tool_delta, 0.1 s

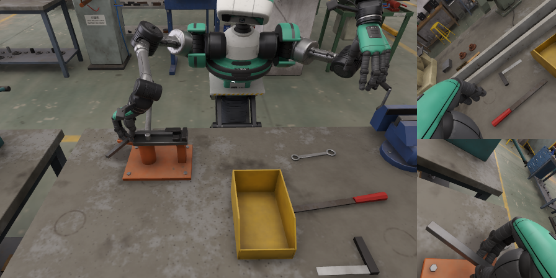R -270 560 690, 0 100 0, -90 0 43, 6, tips 15 35 124, 24 57 125, 6 56 125, -10 43 56, -22 42 51. L 422 344 702, 0 100 0, -2 0 100, 96, tips 15 12 123, 21 -106 124, 4 -106 125, -13 -107 122, -28 -104 102. Camera 707, 0 64 77, 100 0 0

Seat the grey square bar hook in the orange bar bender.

R499496498500500500494t502528487i497485494m500489494r500500500l500500500 L500500500
